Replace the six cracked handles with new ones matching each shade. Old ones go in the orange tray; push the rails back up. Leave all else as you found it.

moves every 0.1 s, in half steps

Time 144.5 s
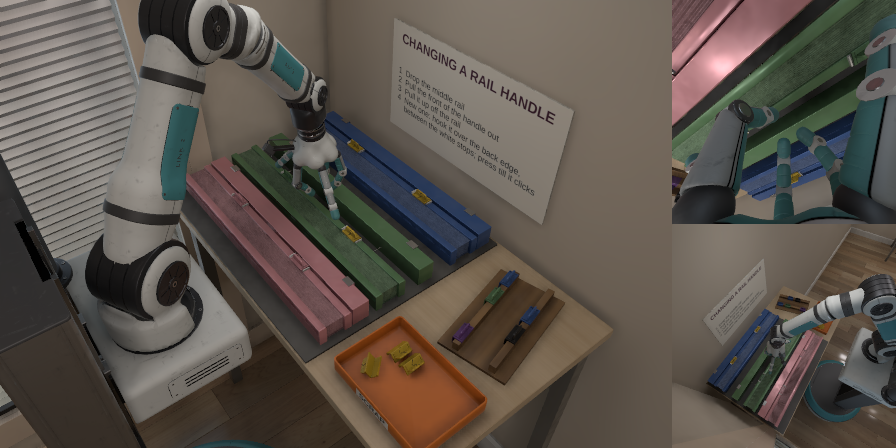C543 R489717507507600506580491559032t500476646i612463629m514520646r485520647l388464630e451585437

R558502414
R555506421
R548508430
R534510449
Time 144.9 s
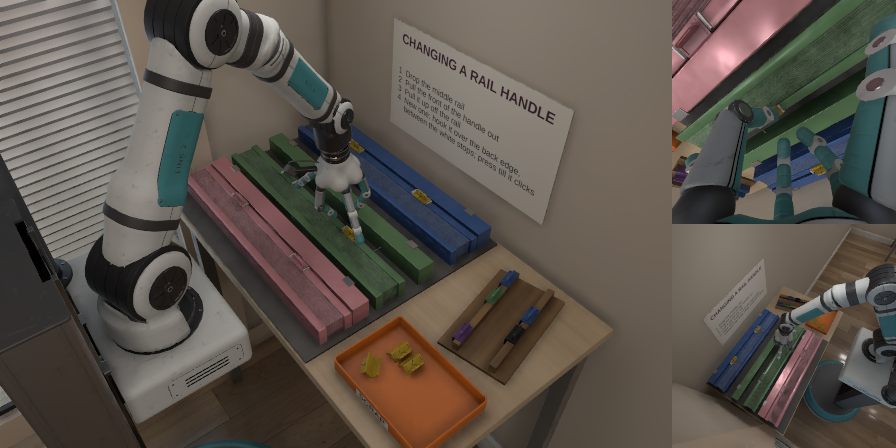C543 R501718491507600506580491559032t500476646i612463629m514520646r485520647l388464630e455582430

R521508467
R511504483
R504500492
hold
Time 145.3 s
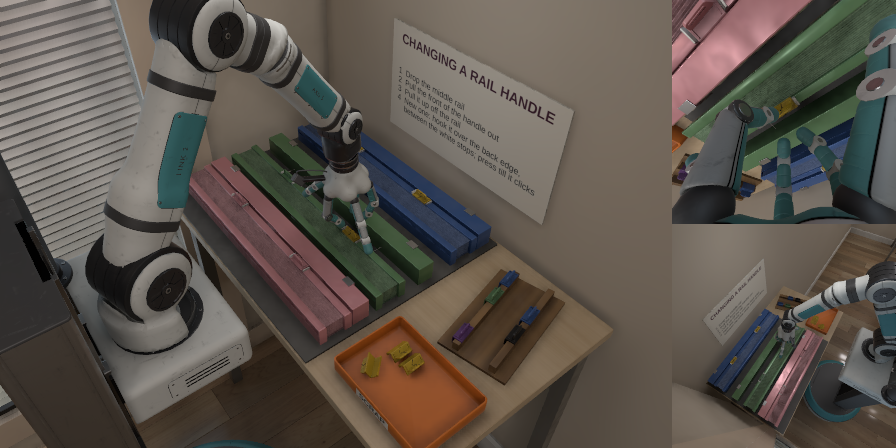C543 R504719487507600505580491559032t500476646i612463629m514520646r485520647l388464630e457582429

hold
hold
R499520496t500503500m498498500r502497500l499500499
R502542496t500504500m497496500r503496500
R502544496t500504500
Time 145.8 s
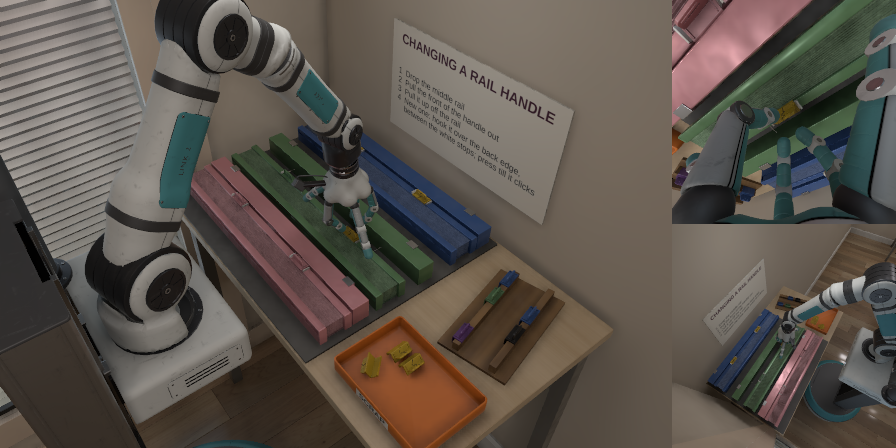C543 R504723486507600505580492559030t500478646i612463629m514519646r486519647l389464631e459584431

R501532497t500504500m497496500r503496500
R498520497t500504500m497496500r503496500l498499498
R498512497t500504500m497496500r503496500
Rt500504500m497496500r503496500
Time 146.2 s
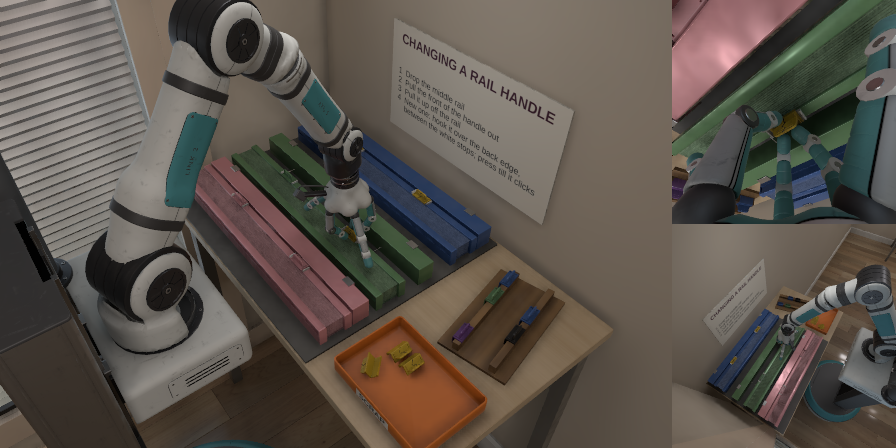C543 R504730486507600505580492559018t500483646i612463629m510514647r490514647l389464631e461587434

Rt500504500m497496500r503496500
Rt500504500m497496500r504496500
R501500497t500504501m497495500r504495500
Rt500504500m497495499r504495499
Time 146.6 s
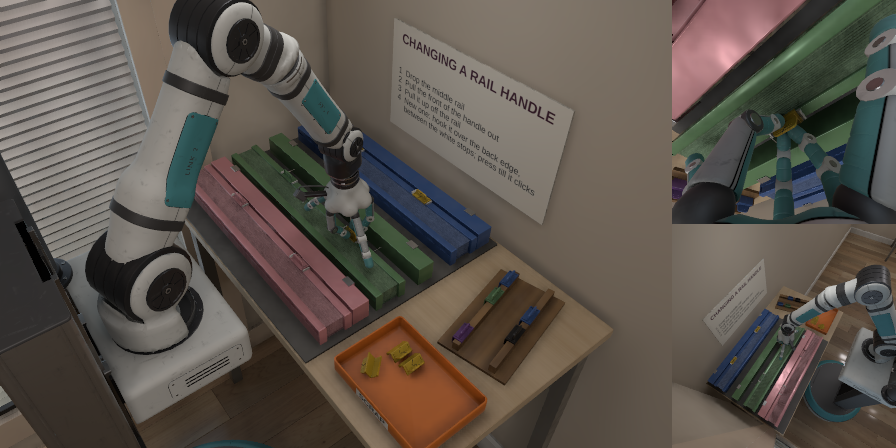C543 R505730486507600505580491559008t500488647i612463629m507510647r492510648l388464630e461587434

Rt500505500m496495500r505494500
Rt500506500m495494502r505493501
Rt500513491i498501502m491490492r509489492l501500500
Rt500526479i495502504m485481480r515481480l503501503
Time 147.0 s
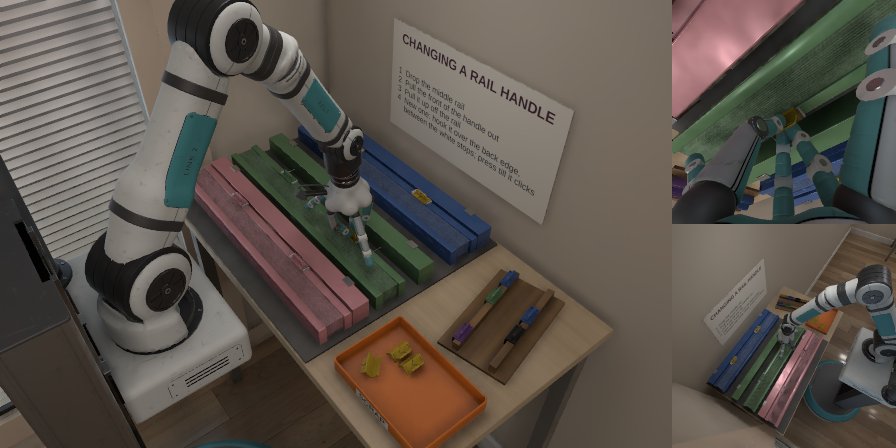C543 R505729486507600506580491559002t500490649i612463629m506506650r494506650l388464630e461587433

Rt500535466i494502505m480474467r521474467l506502505
R497498495t500533470i494502505m481475471r520475471l506502505
R498490497t500533471i494502505m480474473r520474473l506502505
R498484497t500532473i494502505l506502505
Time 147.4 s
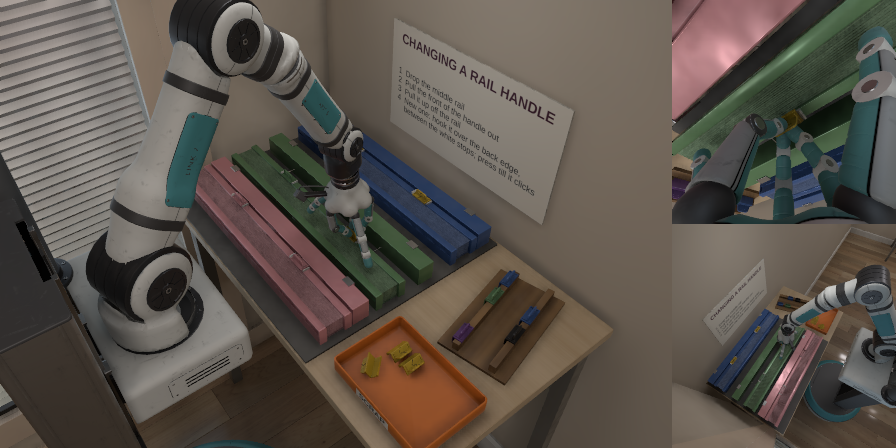C543 R505730486507600505580491559000t500493645i605466635m505506647r495506647l396466637e461587433

R498480497i494502504
R498482497i494502504
Ri494502504
Ri493502504
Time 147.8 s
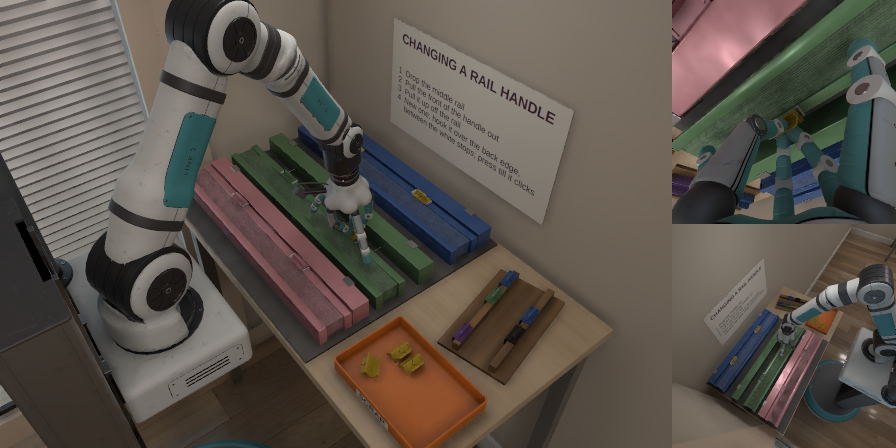C543 R505728486507600505580491559000t500493645i598468640m505507647r495507647l400467640e460586432

Rt500532472i493502504
Ri494502503r519473474
R501498497i495502503
R502502499
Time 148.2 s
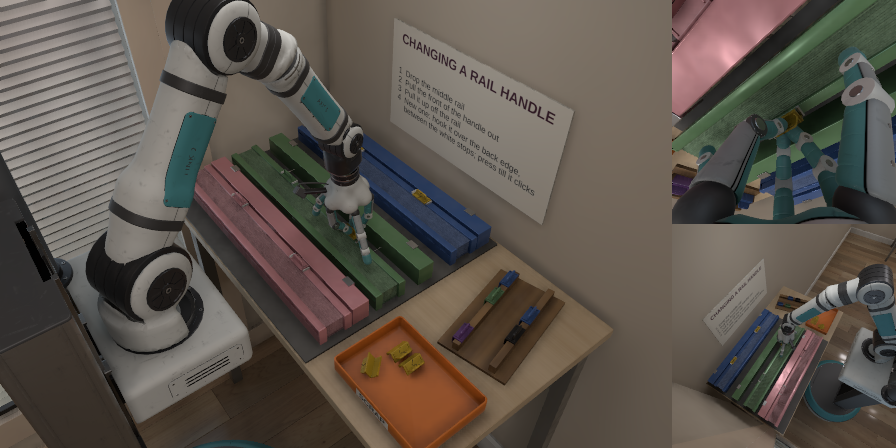C543 R505728486507600505580491559000t500493645i591470644m505507647r495507647l400467640e460586433

R506502501
R511500505
R511496505
R507488503
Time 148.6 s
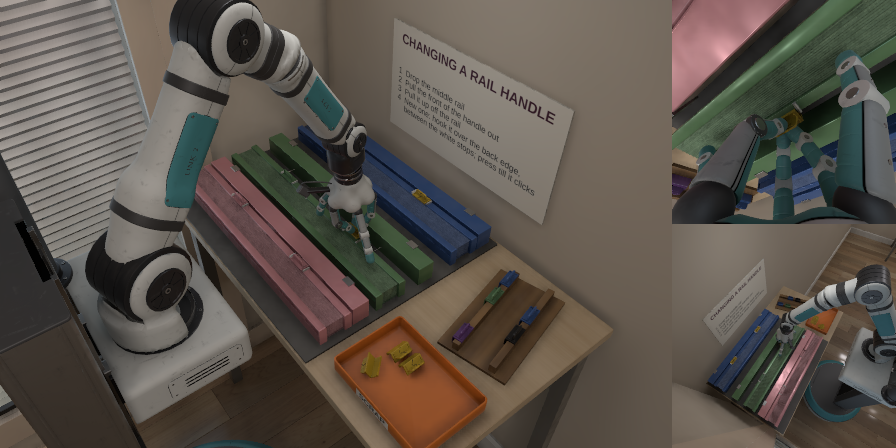C543 R506728488507600505580492559000t500493645i589471645m505507647r495507647l400467640e461587433

R502470499
R501454497
R499460496
R501474497
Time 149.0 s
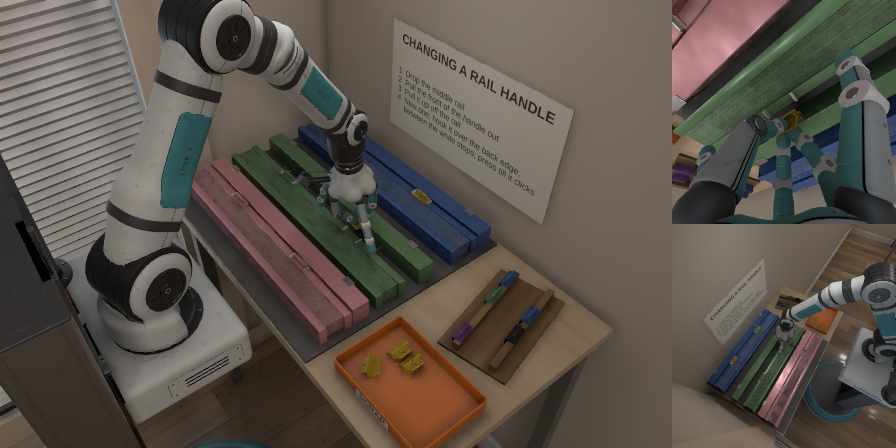C543 R507721488507600505580491559000t500493645i589471645m505507647r495506647l400467640e458584430

R499488498
hold
hold
Rt500532471r519474475
R502496492500498500500
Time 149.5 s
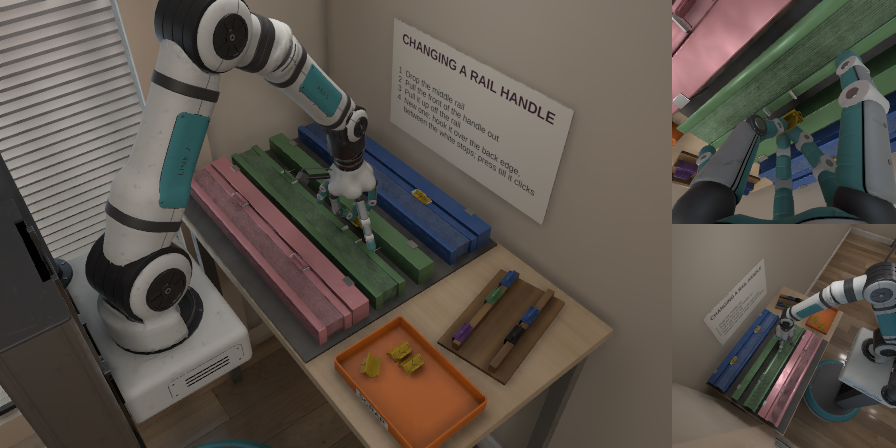C543 R507719488507600505580491559000t500493645i589471645m505507647r495507647l400467640e458583429

R509492473500490500500
R518488450500480500500
R526486426497468499500
R532486410494458499500
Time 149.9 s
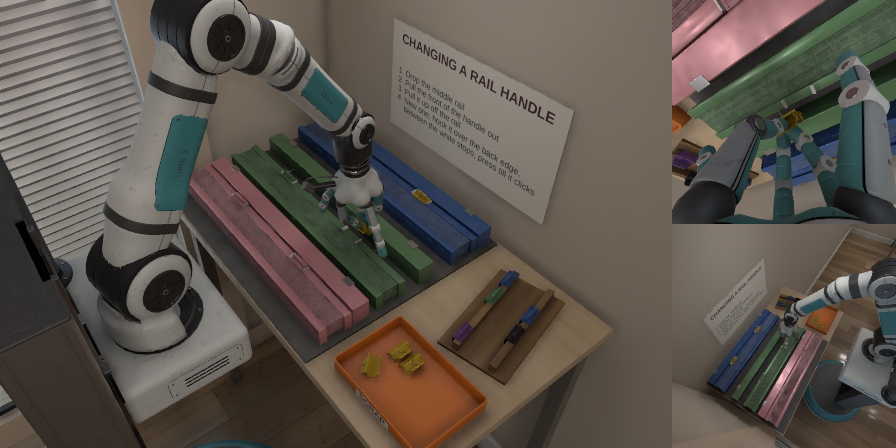C543 R510717479506600505571492570000t500493645i589471645m505507647r495507647l400467640e458581424

R533490402496452501500
R533494402496450501500
R533496402494452499500
R533498402494452499500
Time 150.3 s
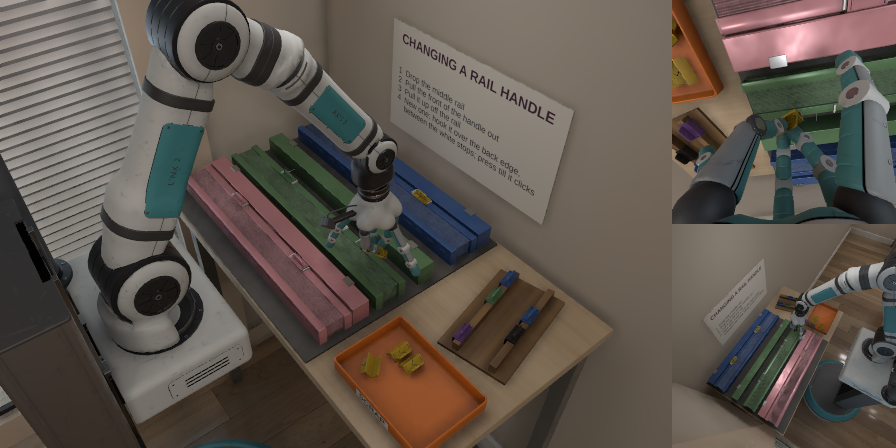C543 R518716458504600504542494591000t500493645i589471645m505507647r495507647l400467640e459578415

R533500402496452501500m480472472r518474476
R535500400496452501500
R533502402496452501500
R533504402496452501500
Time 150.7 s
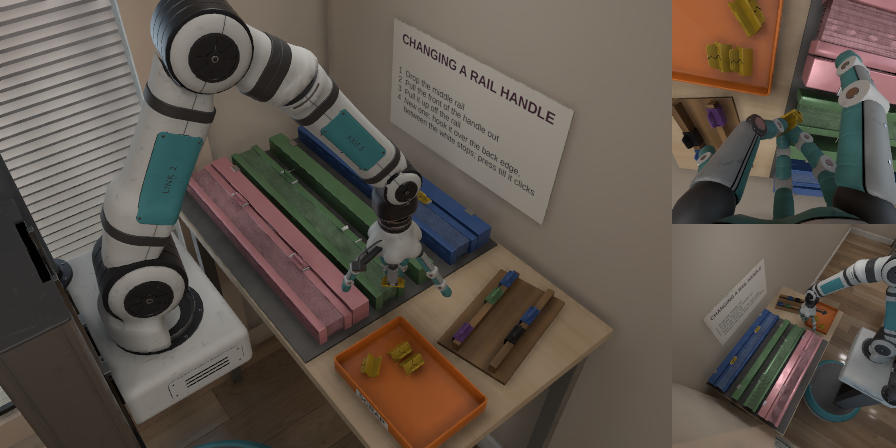C543 R526716437503600503507497600000t500493645i589471645m505506647r494506647l400467640e462578407

R533508402496450501500
R535508403496450501500
R533510404496452501500
R531514405496452501500
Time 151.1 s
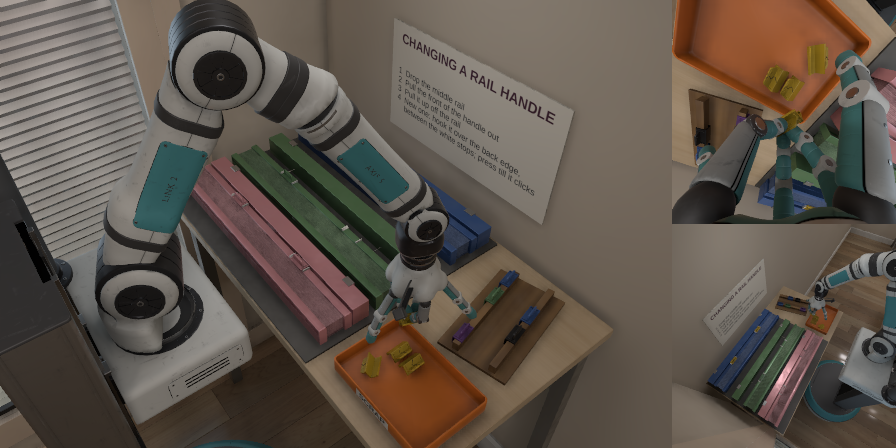C543 R533719416501600502471499596000t500493645i589471645m505506647r494506647l400467640e467579400

R529520414498456501500
R526522426498460501500
R517520446497470499500
R510516467497480499500t500533470r518475477
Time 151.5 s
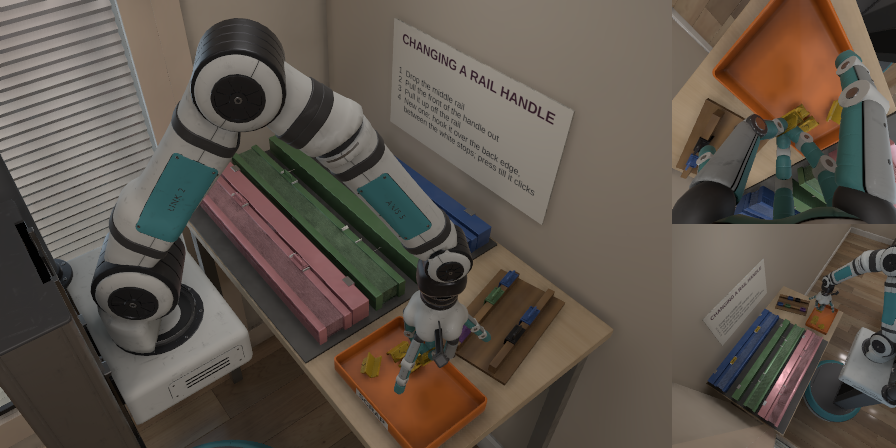C543 R539723400499600501445499583000t500493645i589471645m505506647r494506647l400467640e474582395

R505506485
R499500496
R497498499
hold
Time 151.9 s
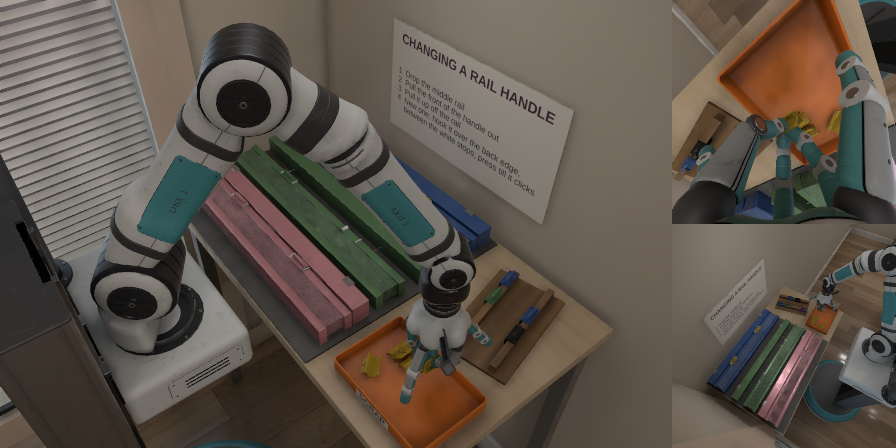C543 R540724398499600500441500581000t500494645i589471645m505507647r494507647l400467640e475583394

hold
R497498499500498500500
R497512499
R497536499
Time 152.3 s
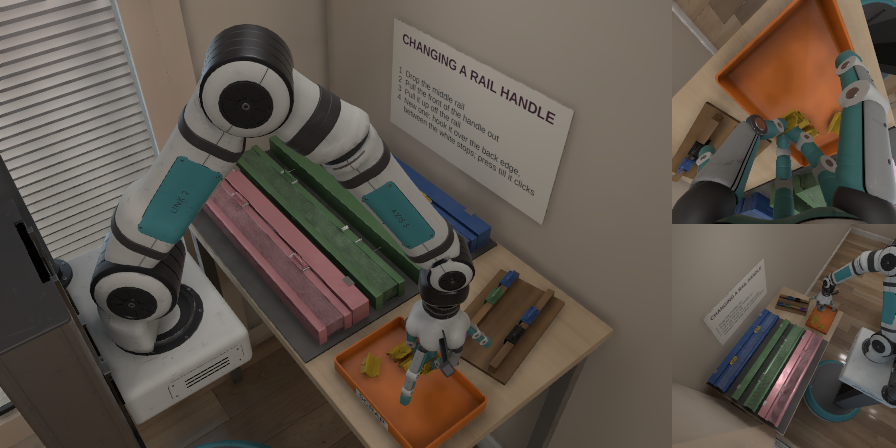C543 R539727398499600500441500580000t500494645i589471645m505507647r494507647l400467640e476583395

R498550501
R500548500r517475478
R499536498
R496522498
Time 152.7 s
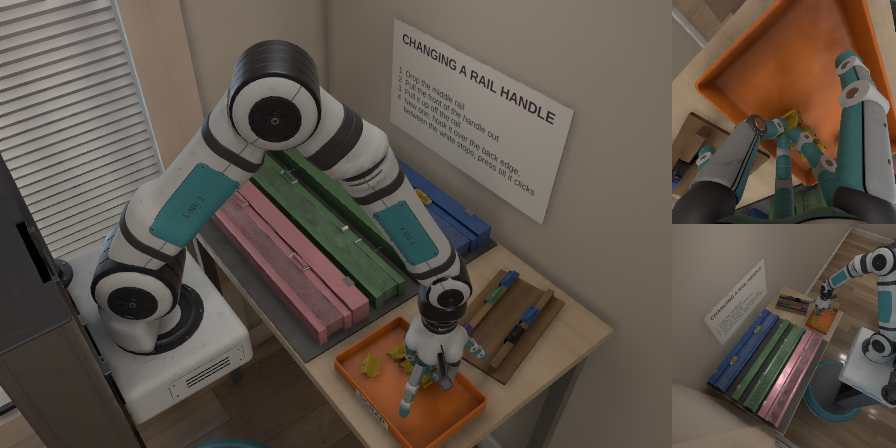C543 R540736398499600500441500580000t500494645i589471645m505507647r494507647l400467640e483588395

R497510499
hold
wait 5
R498500501
Rt500533469r516475479
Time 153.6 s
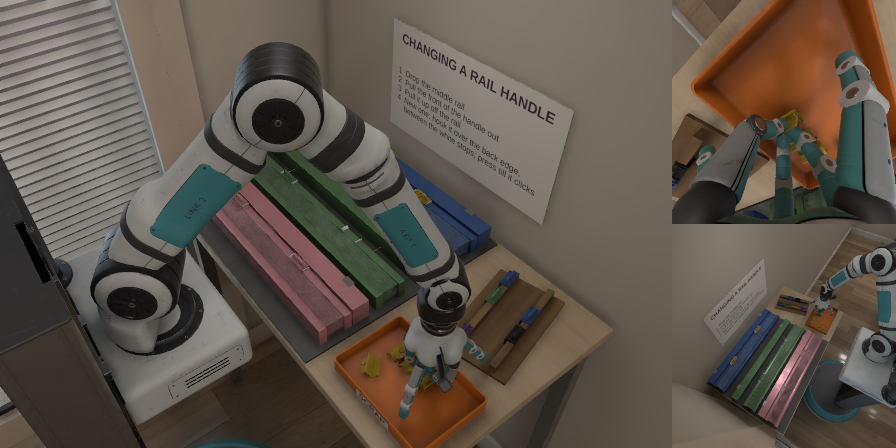C543 R539737399499600500441500581000t500493645i589471645m505506647r495506647l400467640e484589395

R497498499
hold
Rt500527478m484478480r512481485
Rt500510494m494492495r504493496
Rt500499500m501500500r500501500
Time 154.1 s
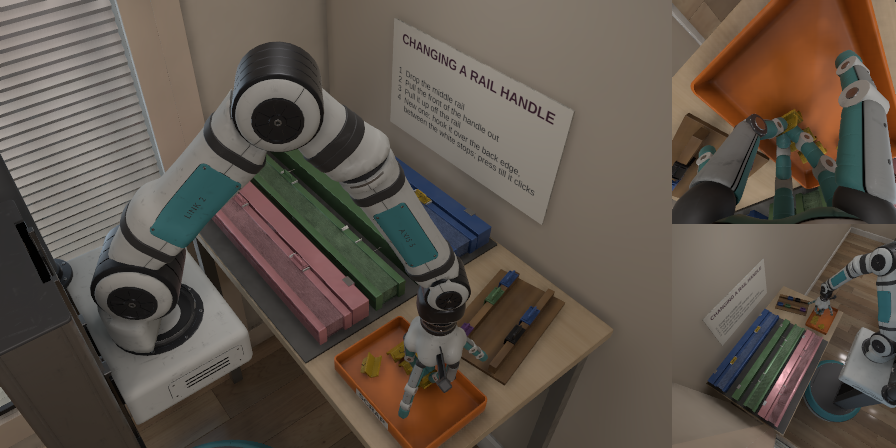C543 R539737399499600500441500581001t500493646i589471645m506507647r494507648l400467640e484589395

hold
Rt500500499m500500499r500500499
Rt500500499m500500499r500500499
Rt500498499m501502499r498502499
Rt500495499i508497496m502504499r497504499l496499497
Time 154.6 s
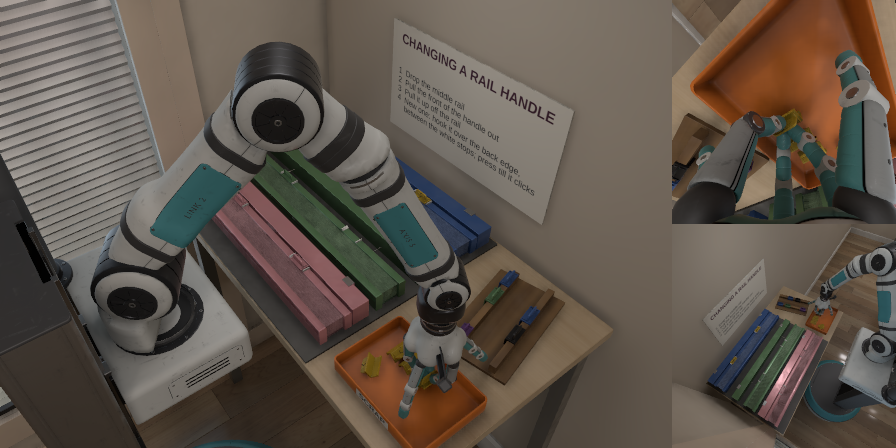C543 R539737399499600500441500581005t500490646i589471645m507508647r493508647l400467640e484589395

Rt500494500i513496492l493498495
Rt500496501i513496492r499502500
Rt500499501i512496492l494498495
Rt500501501i512496491
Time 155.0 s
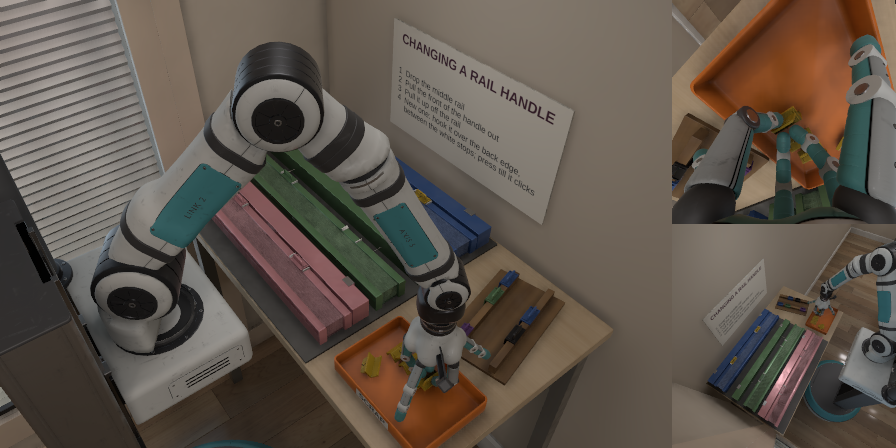C543 R539737399499600500441500581014t500485646i603467637m509512646r491512647l394466636e484589395

Ri509497492l496499497
Rl496499497
Ri503499497l496499497
Rl496499496
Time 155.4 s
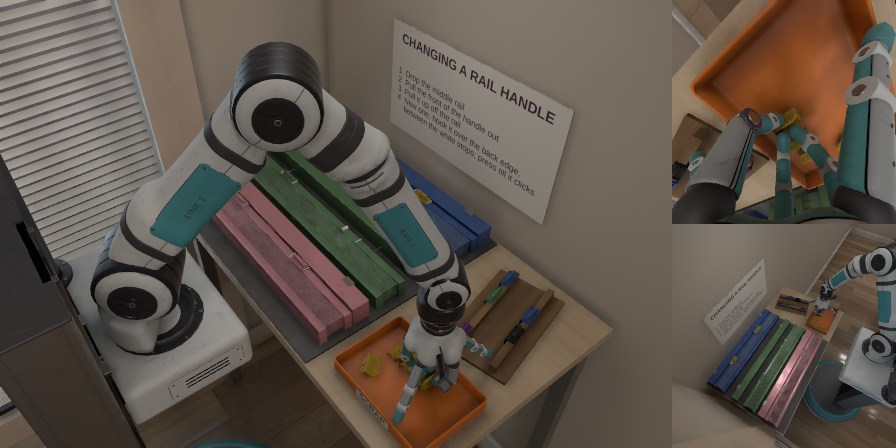C543 R539737399499600500441500581013t500486647i609465633m509512646r491511647l391465633e484589395

Rl496499496
Rl497499497
Ri504499496
R497488499t500496500m501502500r499503500
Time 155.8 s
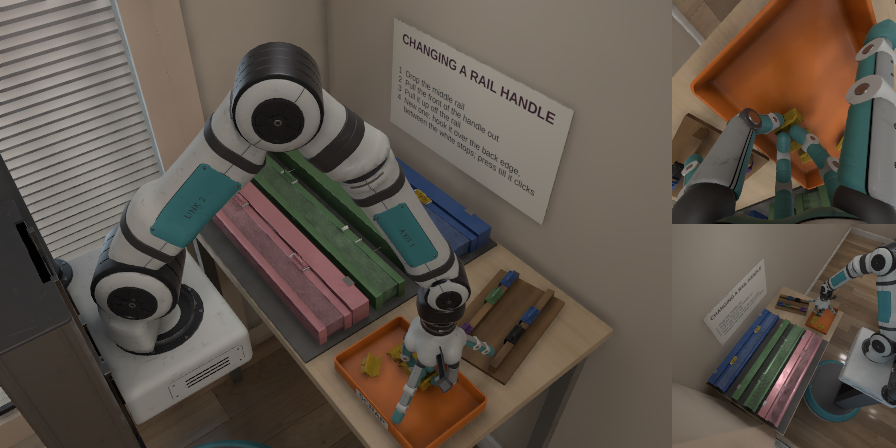C543 R539737399499600500441500581013t500486647i611464631m509512646r491511647l387464629e484589395

R497466499t500493500i503499497m503505500r497506500
R505450508t500491500m505507500r495508500
R521450525500496500500
R537456545501492502500t500496500
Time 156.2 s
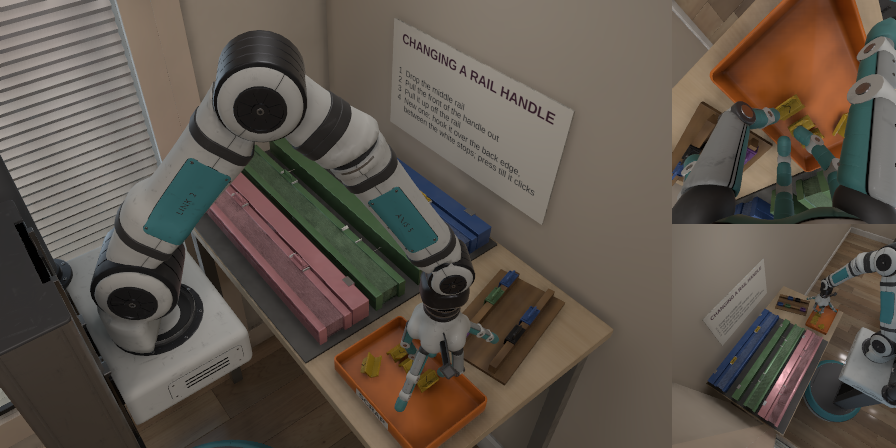C543 R541728401500600500440500580028t500477647i611464631m513518646r487518646l387464629e479586396

R552464561501492502500
R559472571503490501500m501501500
R561480575503490501500
R563486574503490501500
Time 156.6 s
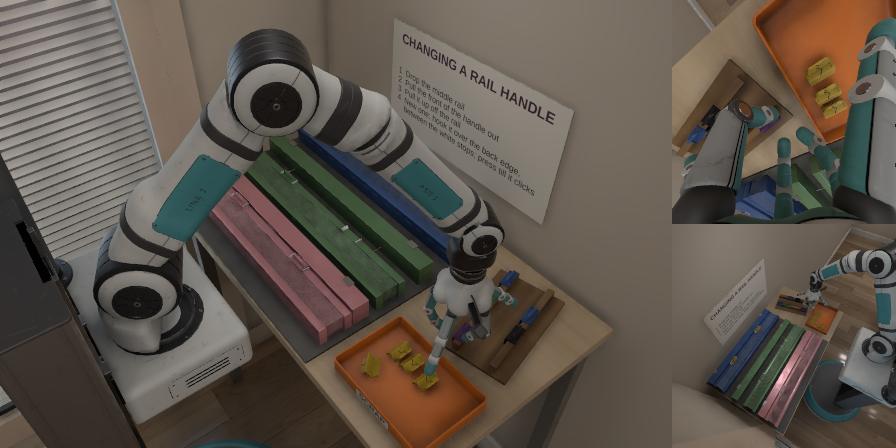C543 R553722416498600501434498575032t500476647i611464631m514519646r486520647l387464629e482589402

R563490574502490503500
R561494575504490502500
R561500575503490501500
R559504571502490499500
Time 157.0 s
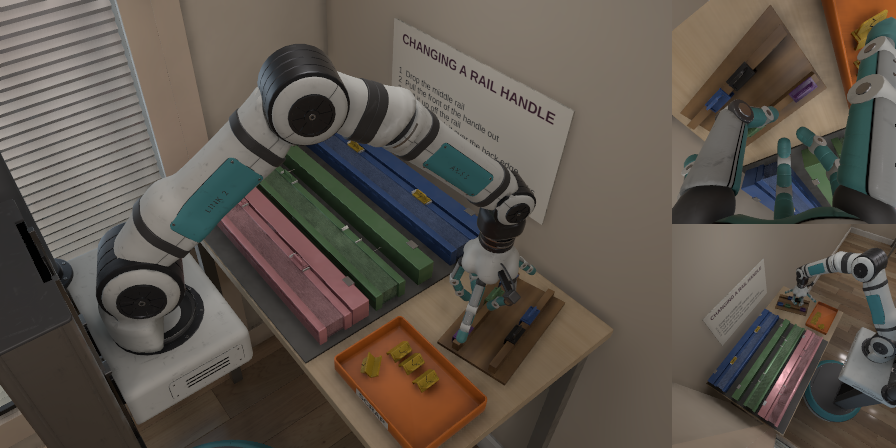C543 R567721433496600502429496570032t500476647i611464631m514520646r486520647l387464629e491598409

R554508565503490501500
R544510552503492501500
R530510535502494499500
R518506520502496499500
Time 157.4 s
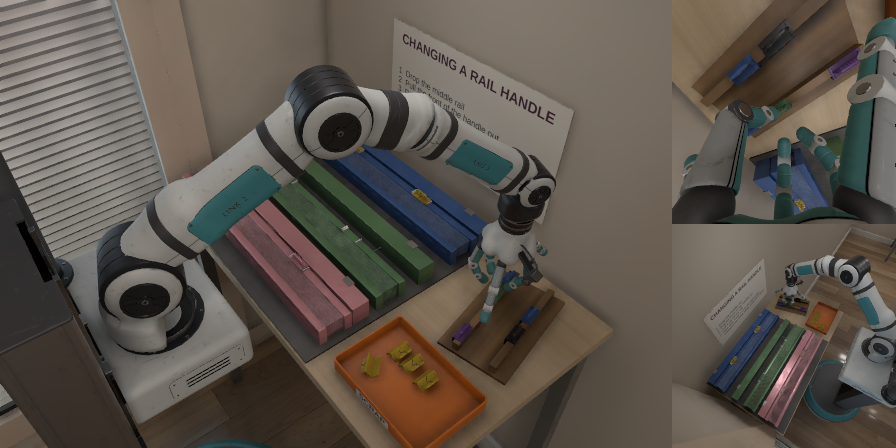C543 R577724445495600502425495566032t500476647i611464631m514520646r486520647l387464629e497608415

R506502506
R500500500
hold
hold
hold
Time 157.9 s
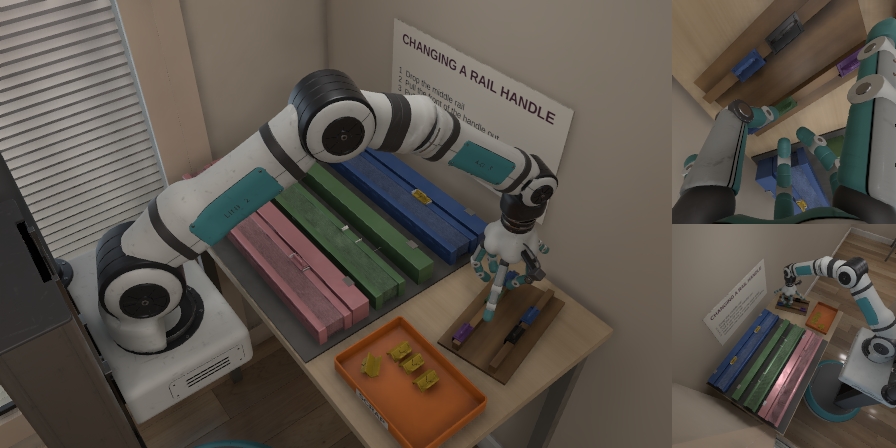C543 R578724446495600503424495565032t500476647i611464631m514520646r486520647l387464629e498609416

R499522498t500503500i501499498m498498500r502497500
R500544500t500505500m497496500r503496500
R500548500t500505500r503496500
R500536500t500505500m497496500r503496500
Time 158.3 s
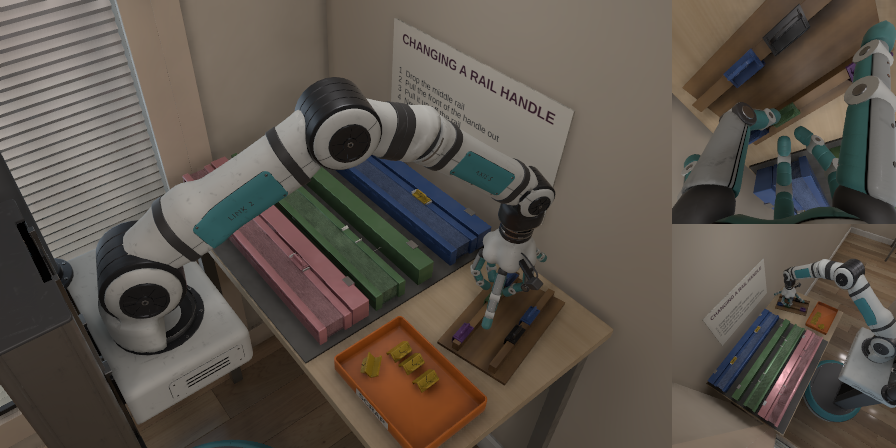C543 R578732446495600503424495565025t500480647i609464633m512517647r488517647l387464629e500613416

R496522498t500505500m497496500r503495500
R499512498t500505500i504499496m497496500r503495500
R499504498t500505500m497496500r503495500
Rt500505500m497496500r504495500
